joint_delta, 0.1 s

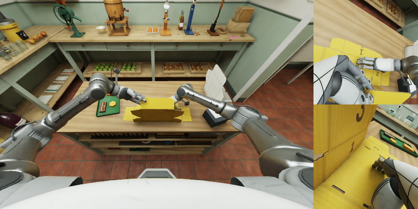R joints 44 36 -56 89 85 -63 -42, 582 -88 795, -12 -1 -99, 0 100 -1, 104, tips 6 -40 114, 25 143 112, 6 146 110, -11 143 108. L joints 29 49 -31 129 79 -68 108, 504 71 1029, -35 -89 -29, -64 1 76, 2, tips 17 -39 134, 25 -57 135, 5 -57 136, -12 -57 131. Torso joints 785. Base. Head 0 52. Camera 127 1 1477, 61 0 -79, 0 -100 0

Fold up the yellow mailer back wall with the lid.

R509488478481486483511500t500502501i500500500m502476513r500500500 L502500500498503499500505t499503499i500495500m500495499r500497500 T499 B500500500 E500499
